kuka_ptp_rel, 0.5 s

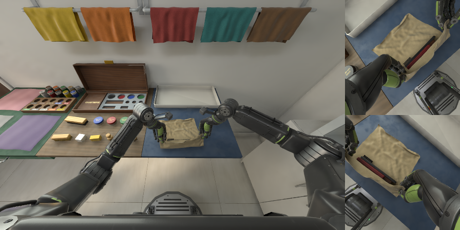R joints 54 47 -66 101 72 -76 41, 425 -165 853, -52 15 -84, 85 23 -48, 0, tips 15 45 122, 21 56 125, 4 53 124, -13 51 122, -28 53 110. L joints 30 14 -33 103 38 -105 36, 402 52 849, -52 -13 -84, -84 25 48, 0, tips 15 -45 122, 21 -57 125, 4 -54 124, -13 -52 122, -27 -53 109. Torso joints 439. Base. Head 0 49. Camera 101 -1 1405, 66 0 -75, 0 -100 0

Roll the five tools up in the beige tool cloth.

R: PTP_REL {A1 2.55, A2 -6.00, A3 -0.47, A4 -13.46, A5 8.76, A6 -7.03, A7 -6.05}
L: PTP_REL {A1 7.98, A2 2.14, A3 -5.99, A4 -12.07, A5 13.55, A6 0.77, A7 3.52}
L: GRIP(0.4)
SET_torso({t1 -1.6})
